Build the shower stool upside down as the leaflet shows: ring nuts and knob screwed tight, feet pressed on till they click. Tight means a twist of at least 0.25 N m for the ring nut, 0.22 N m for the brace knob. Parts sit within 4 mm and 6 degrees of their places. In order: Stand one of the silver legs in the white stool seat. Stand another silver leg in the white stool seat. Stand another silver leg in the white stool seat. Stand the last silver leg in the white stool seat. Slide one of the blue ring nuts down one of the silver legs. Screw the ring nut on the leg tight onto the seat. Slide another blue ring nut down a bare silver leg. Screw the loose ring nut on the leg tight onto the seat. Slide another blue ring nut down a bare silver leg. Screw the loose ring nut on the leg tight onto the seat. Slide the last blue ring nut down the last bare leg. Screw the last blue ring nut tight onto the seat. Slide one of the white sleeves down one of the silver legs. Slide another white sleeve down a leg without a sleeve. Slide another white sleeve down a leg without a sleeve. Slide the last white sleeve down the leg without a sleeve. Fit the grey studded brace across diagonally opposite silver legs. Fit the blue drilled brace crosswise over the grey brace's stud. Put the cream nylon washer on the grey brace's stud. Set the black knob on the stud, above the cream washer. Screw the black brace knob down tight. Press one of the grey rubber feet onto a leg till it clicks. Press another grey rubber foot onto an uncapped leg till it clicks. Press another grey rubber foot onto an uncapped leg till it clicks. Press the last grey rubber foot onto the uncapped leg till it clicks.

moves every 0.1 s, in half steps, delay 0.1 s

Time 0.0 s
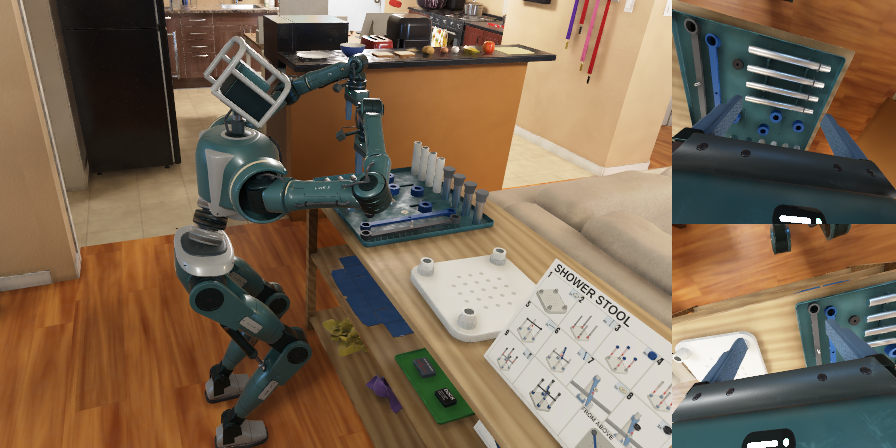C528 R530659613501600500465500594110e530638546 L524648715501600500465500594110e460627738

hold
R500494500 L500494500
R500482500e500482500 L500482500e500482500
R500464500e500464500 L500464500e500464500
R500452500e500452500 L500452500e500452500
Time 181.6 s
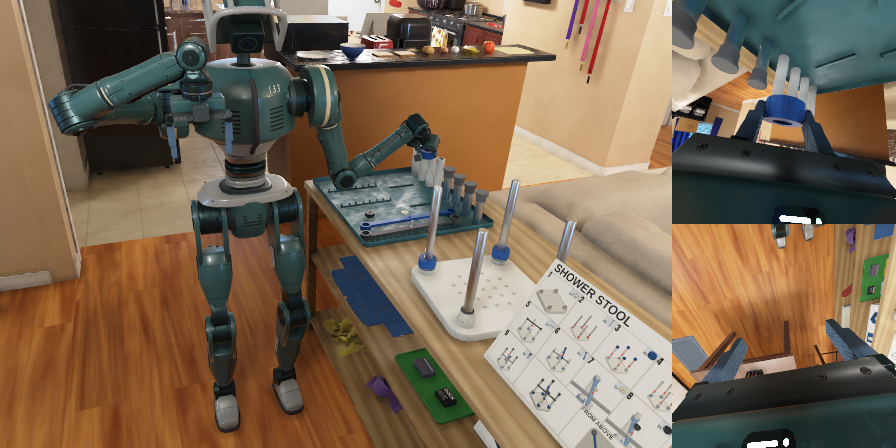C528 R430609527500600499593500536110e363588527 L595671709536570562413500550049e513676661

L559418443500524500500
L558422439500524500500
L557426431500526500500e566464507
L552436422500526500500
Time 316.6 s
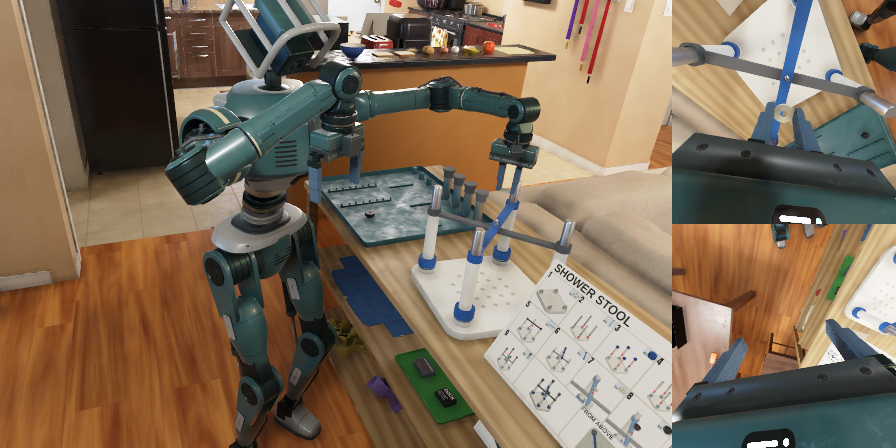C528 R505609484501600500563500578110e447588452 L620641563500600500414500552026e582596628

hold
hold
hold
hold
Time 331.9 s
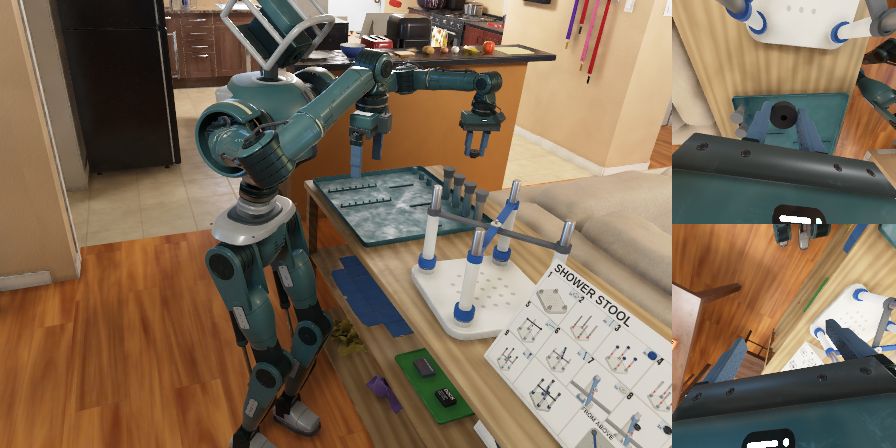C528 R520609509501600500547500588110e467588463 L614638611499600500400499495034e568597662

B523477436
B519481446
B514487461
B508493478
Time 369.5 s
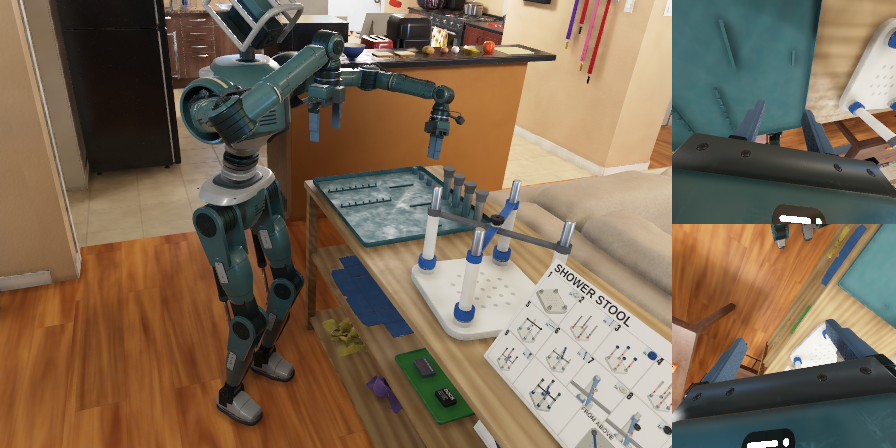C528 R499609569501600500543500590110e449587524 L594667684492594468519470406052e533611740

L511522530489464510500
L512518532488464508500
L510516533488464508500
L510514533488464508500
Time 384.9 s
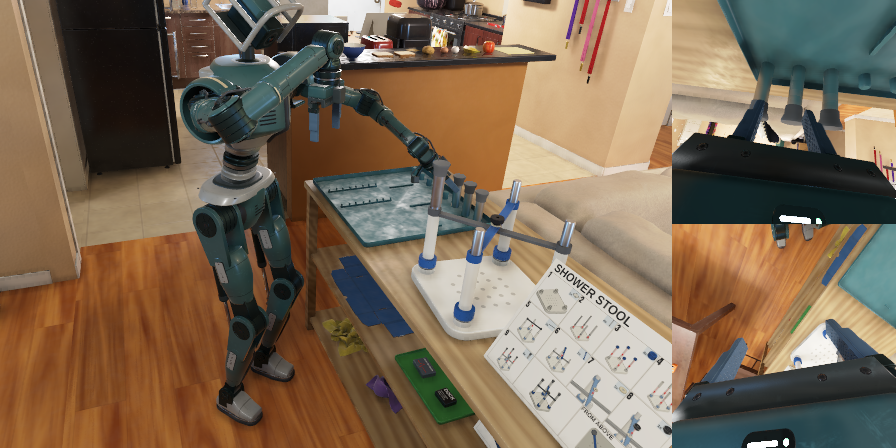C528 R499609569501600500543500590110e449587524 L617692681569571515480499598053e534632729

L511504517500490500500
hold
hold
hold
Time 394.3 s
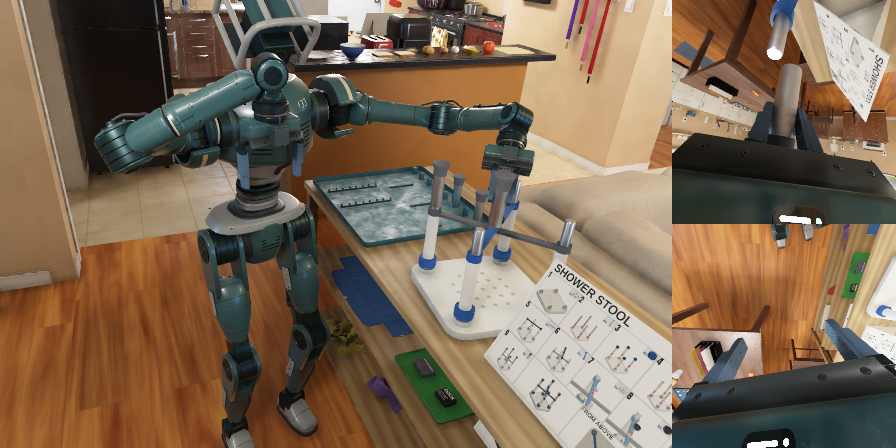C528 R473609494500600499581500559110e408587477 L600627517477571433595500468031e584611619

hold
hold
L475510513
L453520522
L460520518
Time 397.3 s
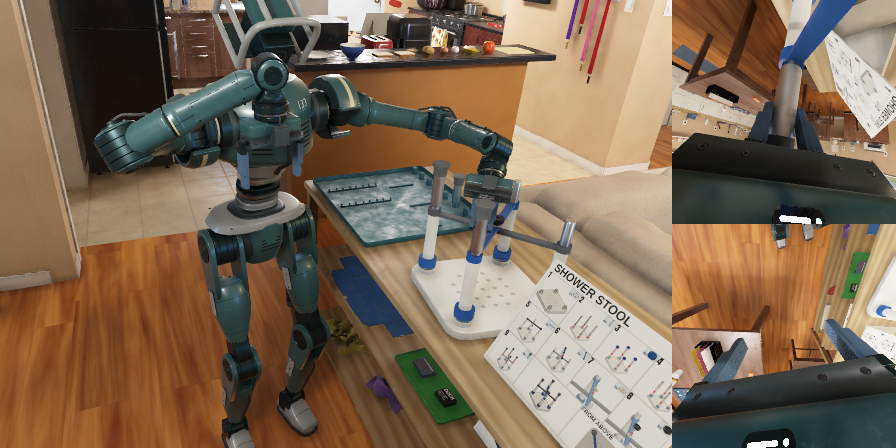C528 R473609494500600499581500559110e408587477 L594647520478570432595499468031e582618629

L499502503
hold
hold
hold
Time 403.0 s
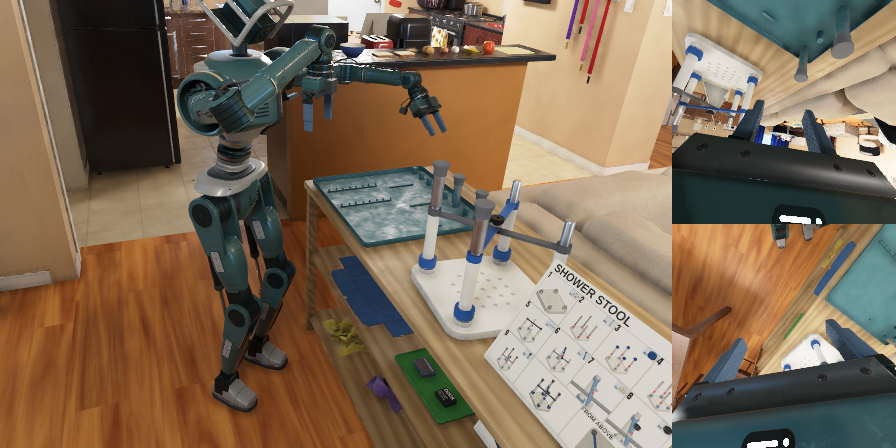C528 R493609588501600500540500592110e446587541 L601651697552570451569500573054e512614770

L533610533502460499500
L532610531502460499500
L531608529500460500500
L529610530500460500500
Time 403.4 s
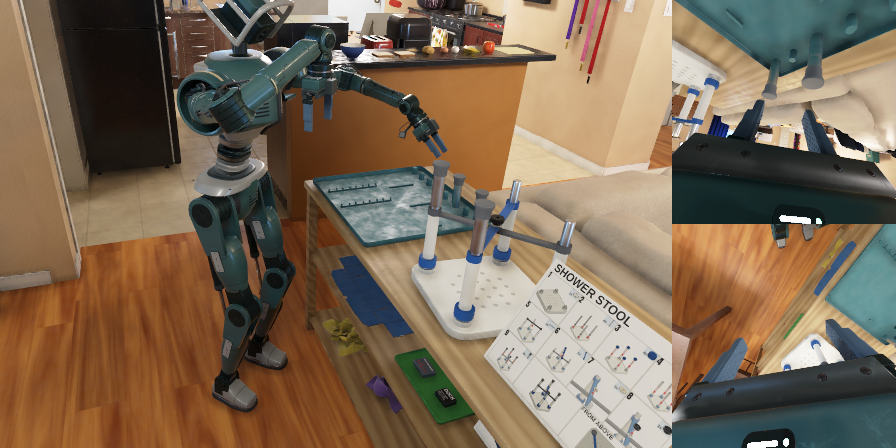C528 R493609588501600500540500592110e446587541 L607671703562570465549500587054e513619768

L528610528502460499500
L524600526502462499500
L515562517500474500500
L505524509
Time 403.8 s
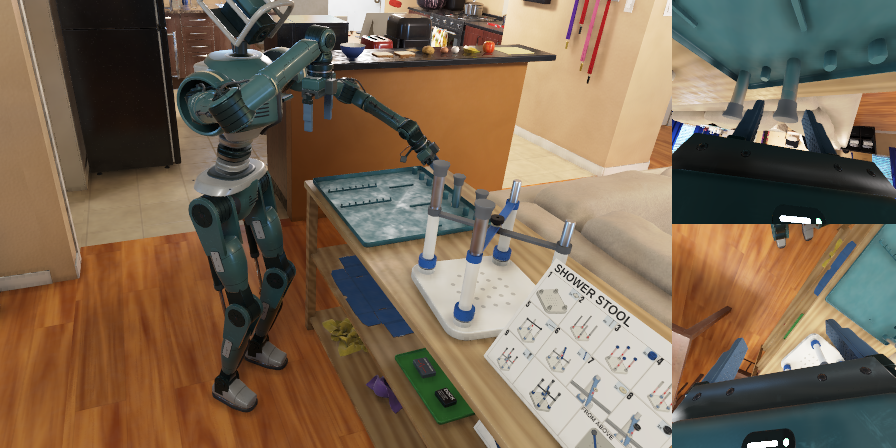C528 R493609588501600500540500592110e446587541 L613694709569571483523500597054e516631759

L501500502
hold
hold
hold
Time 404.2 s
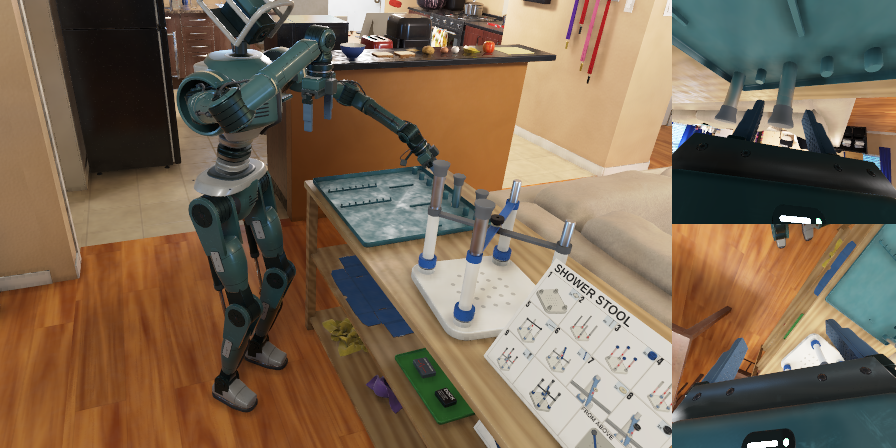C528 R493609588501600500540500592110e446587541 L613694709569571484522500598054e516631759

L502500499
L504500498
hold
hold
hold
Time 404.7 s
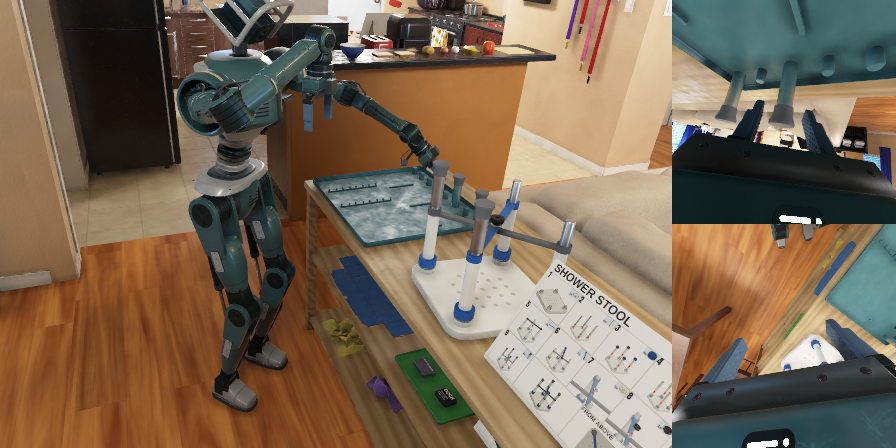C528 R493609588501600500540500592110e446587541 L613694709569571484522500598054e517632759

hold
Le496512500
L499498498e490526498
Le487536496
Le485536492
Le484538490
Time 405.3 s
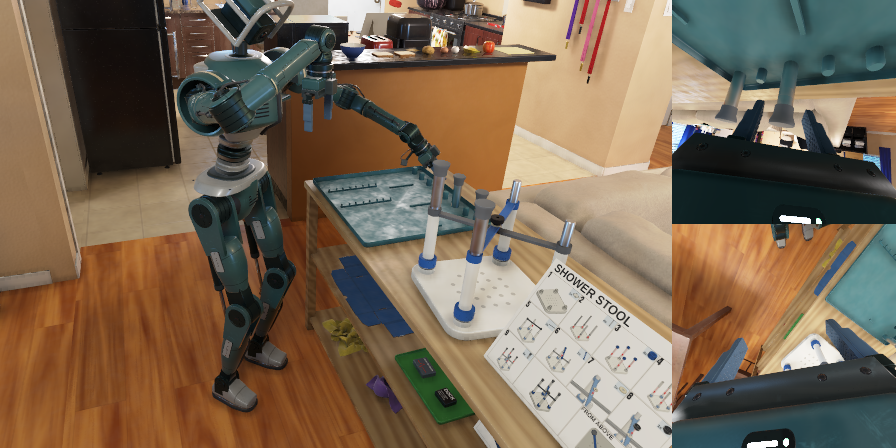C528 R493609588501600500540500592110e446587541 L613694709569571484522500598054e515636759

L502500499e485538488
Le484540486
Le485540483
Le483542480
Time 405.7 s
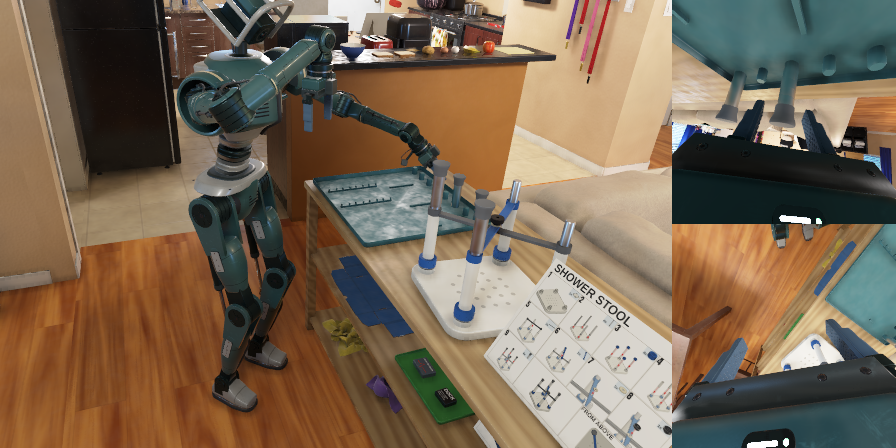C528 R493609588501600500540500592110e446587541 L613694709569571484522500598054e512644756

L499500498502502499500e484542477
L501500497e484542472
L502500499500500500500e487532475
L500500500e494516488
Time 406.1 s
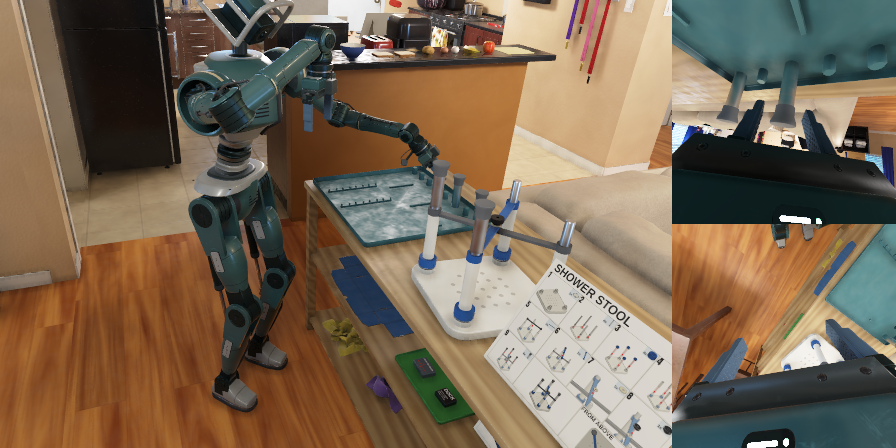C528 R493609588501600500540500592110e446587541 L613694709569571484523500597054e508652752

hold
hold
hold
L524522503
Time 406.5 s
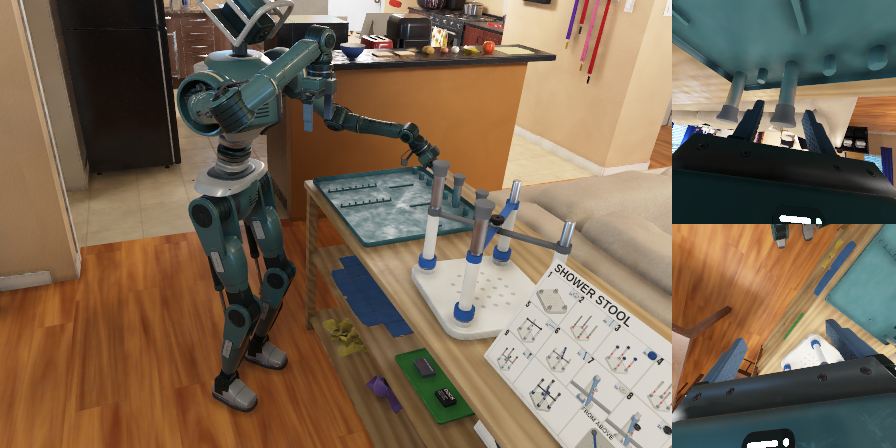C528 R493609588501600500540500592110e446587541 L613694709569571484522500597054e507654750

L547546505
L562562498
L563562490
L546546490
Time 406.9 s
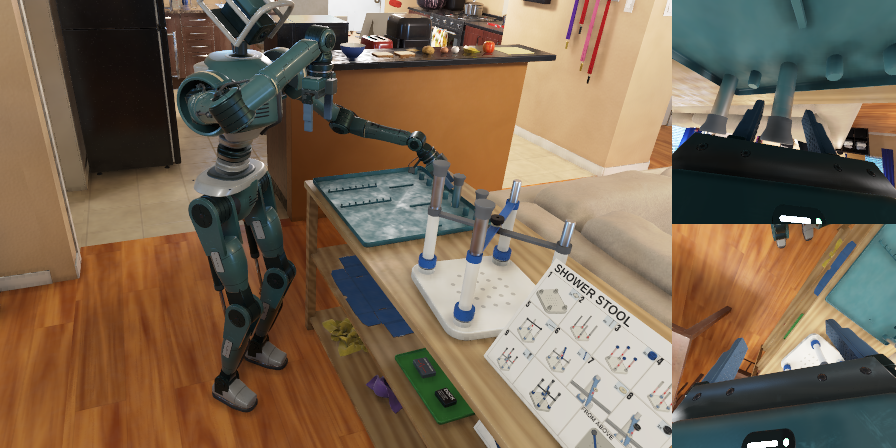C528 R493609588501600500540500592110e446587541 L623703709569571484522500597054e512654742

L529526494
L513510498
hold
hold
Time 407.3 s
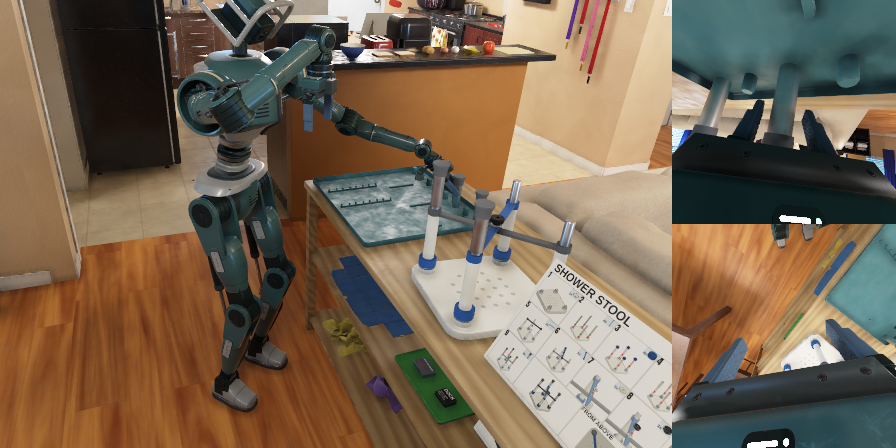C528 R493609588501600500540500592110e446587541 L628708707569571484522500597054e518652732

L500502500502500499460
L500502500502500499460
L500500500500500500460
L500498500500500500461
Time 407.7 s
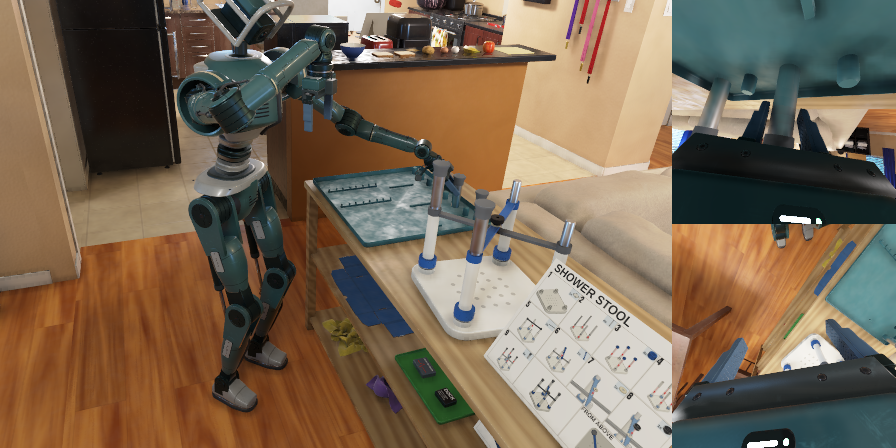C528 R493609588501600500540500592110e446587541 L628709707569571484522499597031e518652731

hold
L500500500
L500492500
L500456500
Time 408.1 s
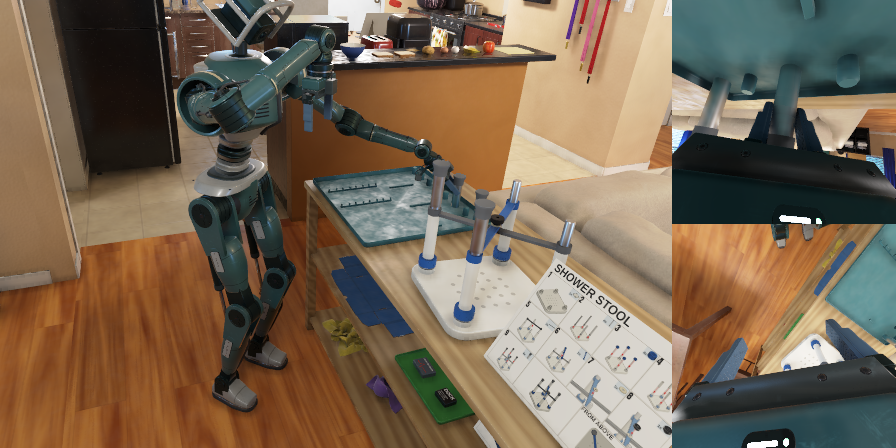C528 R493609588501600500540500592110e446587541 L628709707569571485522499597030e518652732

L498414501
L488394506498498501500
L471398513498496501500
L447416525500494500500
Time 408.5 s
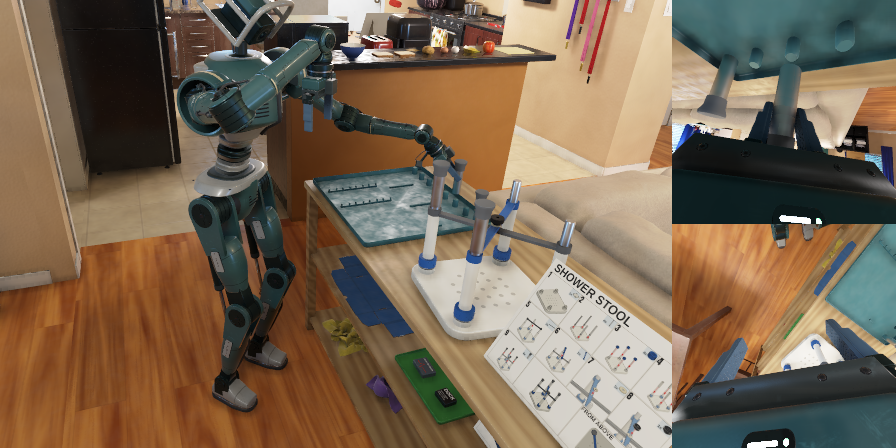C528 R493609588501600500540500592110e446587541 L626692708569571485521500598030e517651739

L430426534500492500500
L419438539500490500500
L415438541500490500500
L417440545500490500500
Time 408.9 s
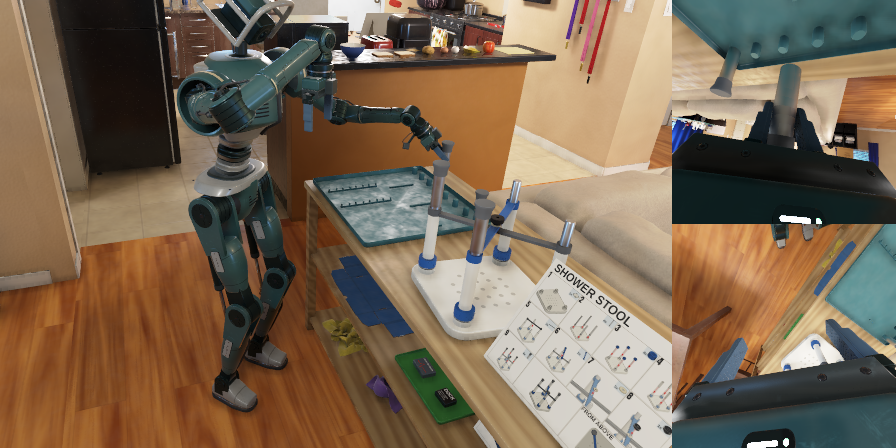C528 R493609588501600500540500592110e446587541 L611677715570570490515499599030e509649754

L421438547499490503500e453452580
L423438551499490503500e454442577
L424436554501490502500
L430438556500490500500
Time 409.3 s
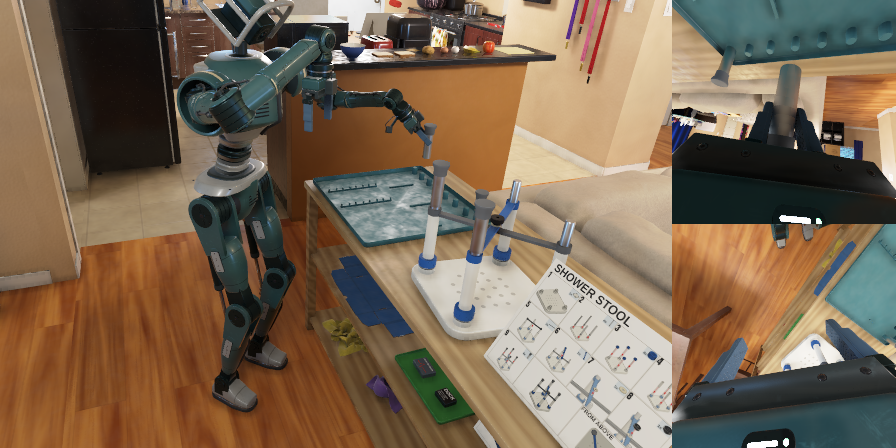C528 R493609588501600500540500592110e446587541 L593662727571570495507500600030e496637775

L436436555500490500500e445452551
L438436559499492503500e443490529
L441436564499490503500
L444434571500490500500
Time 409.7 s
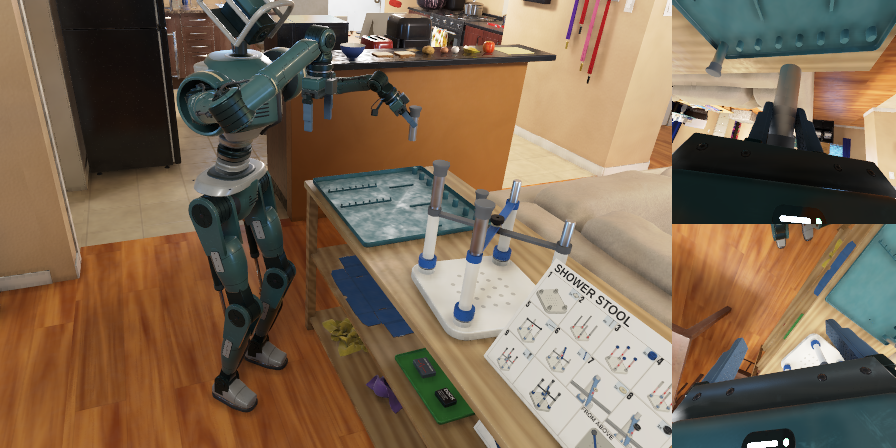C528 R493609588501600500540500592110e446587541 L581650737571571498502500600030e487632782

L449434576502488499500
L453434580501488502500
L457436583501490502500
L461434585500490500500
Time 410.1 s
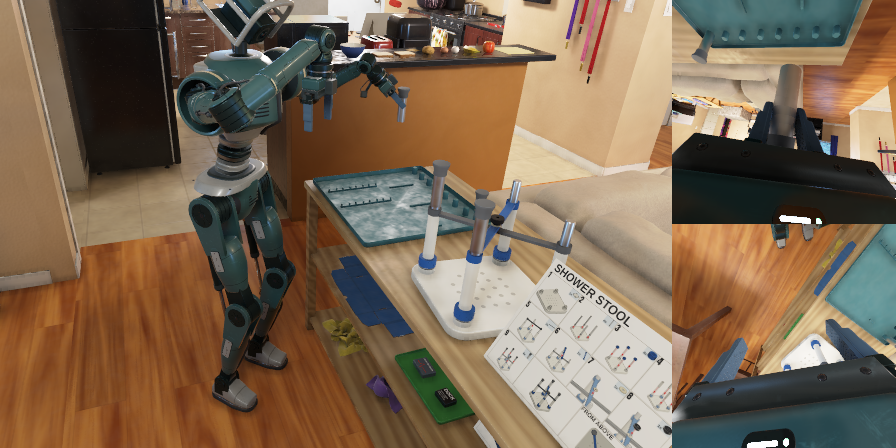C528 R493609588501600500540500592110e446587541 L570635755571571504494500600030e477639781

L464434588500488500500
L470434592500488500500
L475438591501490502500
L476436593500490500500
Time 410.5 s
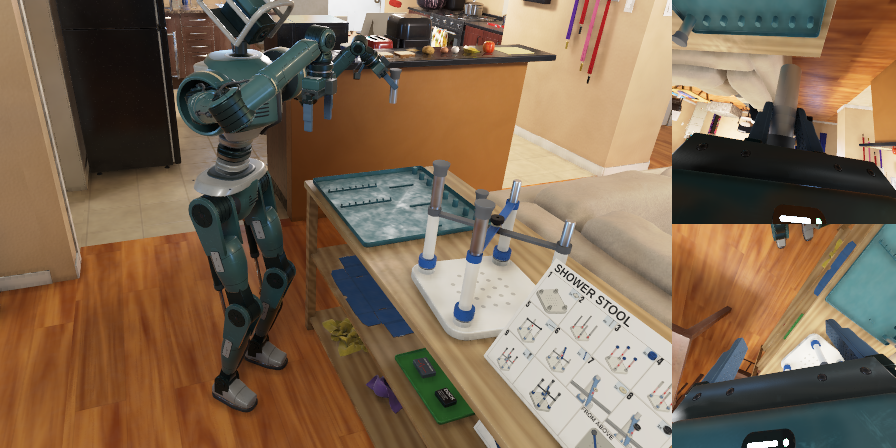C528 R493609588501600500540500592110e446587541 L563622773570571510487500599030e477639782

L477436595500490500500
L477438595500488500500
L478438590500490500500
L485460559500492500500
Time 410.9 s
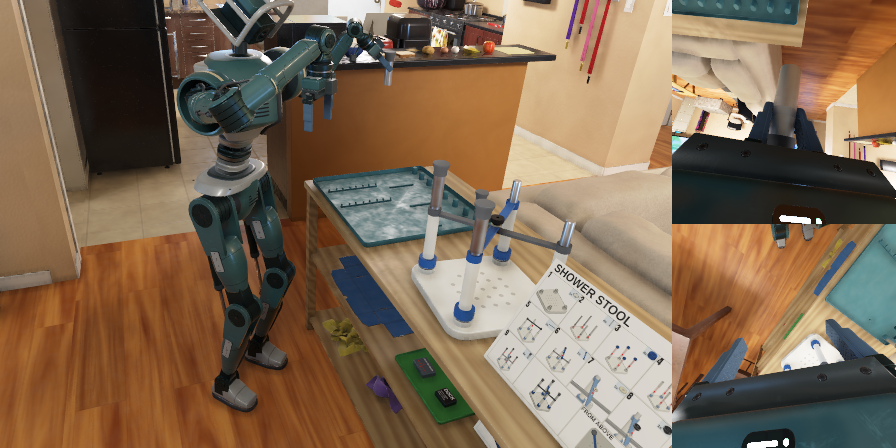C528 R493609588501600500540500592110e446587541 L558609791569571514480500598030e480634783

L493482526
hold
hold
hold
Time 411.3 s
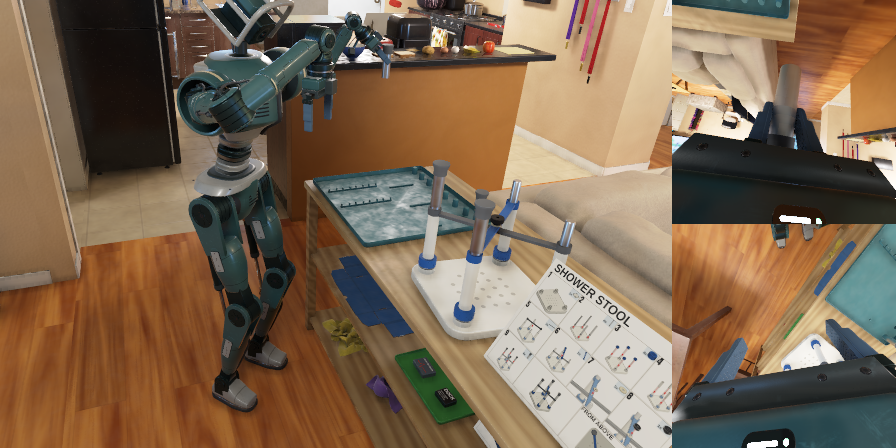C528 R493609588501600500540500592110e446587541 L557607795569571515478500598030e480632784

hold
L501502502
L499502503
hold
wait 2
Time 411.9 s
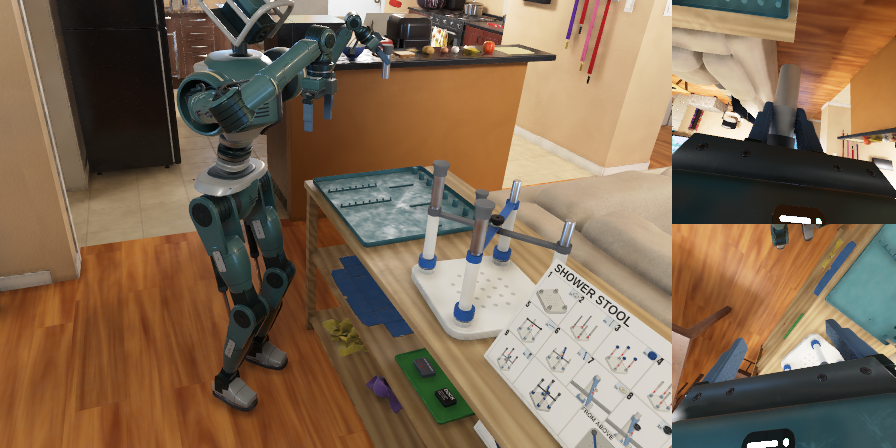C528 R493609588501600500540500592110e446587541 L557607795569571515478500598030e480632784

B502499497
B508494486
B517488469
B526481453
B534476440
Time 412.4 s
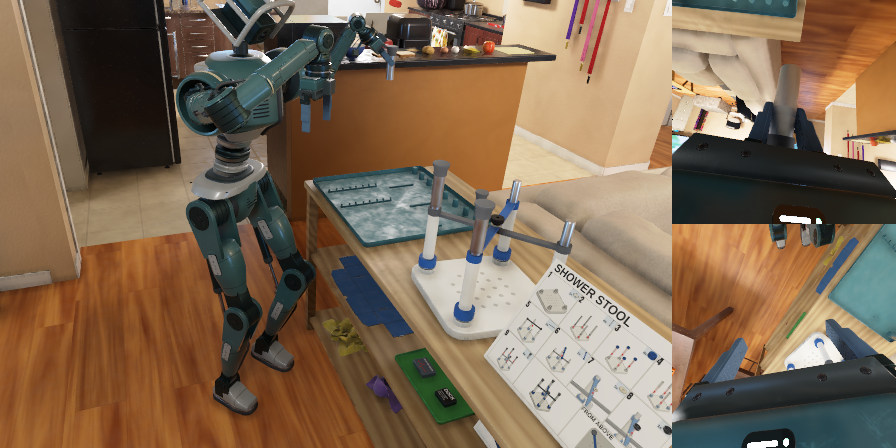C528 R492609583501600499543500590110e443587537 L564608787570571512482501598030e487633778

B538472432
B540471428
B538472430
B534475437
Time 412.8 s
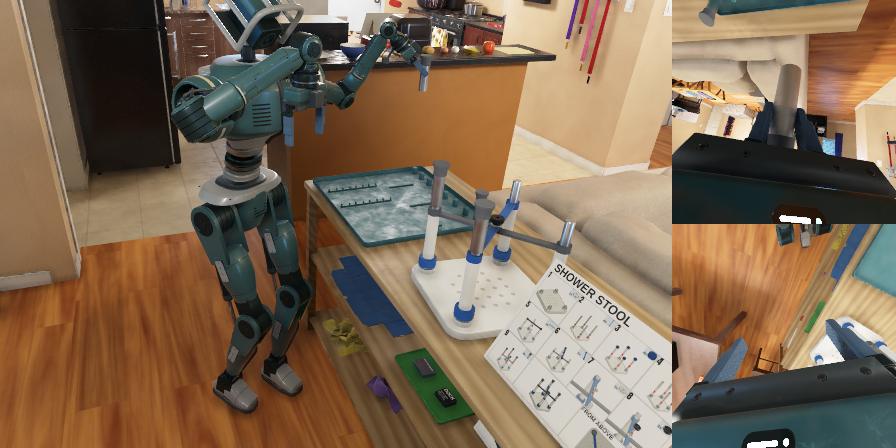C528 R483609551501600499561500579110e423587516 L596607736571571498503500600030e522632740

B528479448
B520486464
B511493481
B506498490
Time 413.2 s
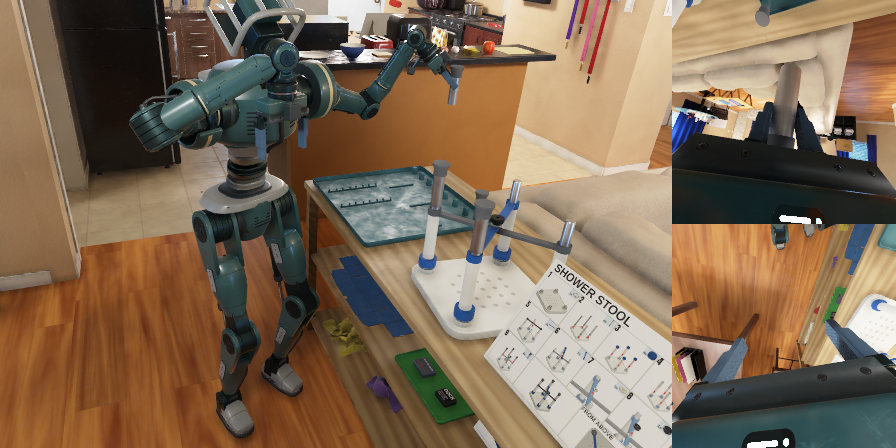C528 R473609532501600500572500570110e411587507 L610607699570571489517500599030e535632718

B510499483
B521496467
B533493451
B542490438
